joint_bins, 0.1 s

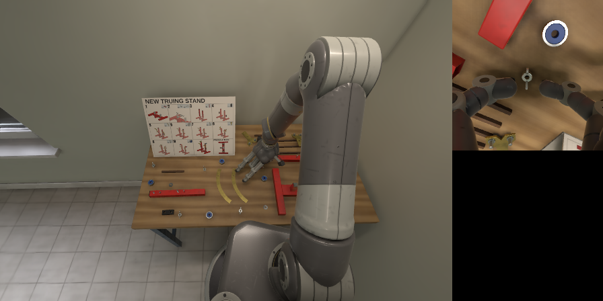R joints -11 41 2 119 -10 24 -123, 506 100 27, 0 0 -100, -69 73 0, 26, tips 0 -25 158, 30 124 157, 0 24 160, -30 125 157. Torso joints 853. Base. Camera 10 172 860, 54 12 -83, 22 -98 0

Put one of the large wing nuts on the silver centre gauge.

128 131 128 127 128 126 129 33 128 128 128 128 128 128 128 127 128 128 128 128 128 128 128 128
